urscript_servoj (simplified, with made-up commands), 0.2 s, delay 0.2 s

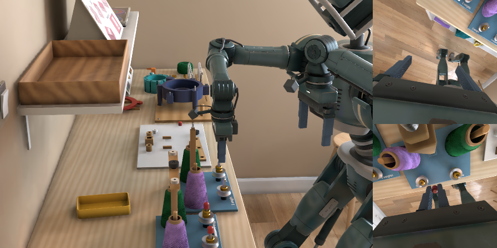R joints 97 13 -98 90 -83 84 -91, 446 2 125, 0 -1 -100, -22 -98 1, 14. L joints 127 71 -92 125 -61 109 -121, 307 286 301, 0 0 -100, 0 -100 0, 110. Torso joints 338. Base. Camera 964 1445 830, -25 -90 -36, -96 27 0
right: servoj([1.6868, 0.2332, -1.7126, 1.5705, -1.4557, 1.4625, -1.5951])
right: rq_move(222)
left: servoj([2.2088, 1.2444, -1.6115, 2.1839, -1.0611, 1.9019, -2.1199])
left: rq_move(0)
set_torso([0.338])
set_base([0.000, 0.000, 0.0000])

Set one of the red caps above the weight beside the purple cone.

right: servoj([1.6553, 0.0782, -1.7129, 1.4146, -1.4724, 1.4521, -1.6165])
right: rq_move(237)
set_base([0.000, 0.000, -0.0001])
